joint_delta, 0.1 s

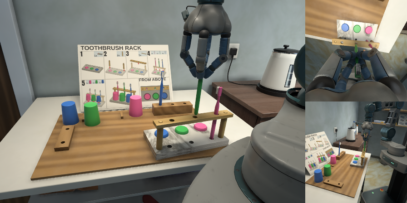R joints 92 -92 -14 126 1 69 160, 305 -169 1019, 0 0 -100, -94 -33 0, 5, tips 0 -12 157, 14 0 157, 0 12 157, -11 0 157. Torso joints 576. Base. Camera 87 300 1147, 58 -71 -40, -77 -64 3

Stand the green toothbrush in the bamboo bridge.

R491493503504522496475495t500507497i487500493m501487493r513500492 B500500500
